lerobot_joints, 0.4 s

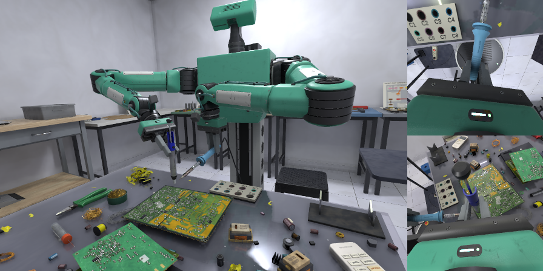R joints 95 52 -112 124 76 -24 8, 516 -75 158, 27 72 -64, 94 -35 1, 20. L joints 77 15 -89 126 83 -95 90, 330 -11 118, -8 3 -100, -34 -94 0, 20. Torso joints 565. Base. Camera 1018 289 333, -88 -43 -21, -43 90 -5
{"right_j1.pos": 95.2, "right_j2.pos": 52.2, "right_j3.pos": -111.8, "right_j4.pos": 124.1, "right_j5.pos": 75.8, "right_j6.pos": -23.6, "right_j7.pos": 7.6, "right_grip.pos": 18, "left_j1.pos": 76.7, "left_j2.pos": 15.3, "left_j3.pos": -89.0, "left_j4.pos": 125.9, "left_j5.pos": 83.1, "left_j6.pos": -95.4, "left_j7.pos": 90.3, "left_grip.pos": 18, "t1.pos": 564.6, "forward.pos": 0.0, "left.pos": 0.0, "turn_left.pos": 0.0}

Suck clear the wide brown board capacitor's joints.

{"right_j1.pos": 95.2, "right_j2.pos": 52.3, "right_j3.pos": -111.9, "right_j4.pos": 124.2, "right_j5.pos": 75.8, "right_j6.pos": -23.6, "right_j7.pos": 7.6, "right_grip.pos": 0, "left_j1.pos": 78.6, "left_j2.pos": 16.0, "left_j3.pos": -86.8, "left_j4.pos": 125.4, "left_j5.pos": 86.0, "left_j6.pos": -96.4, "left_j7.pos": 89.0, "left_grip.pos": 0, "t1.pos": 564.9, "forward.pos": 0.0, "left.pos": 0.0, "turn_left.pos": 0.0}
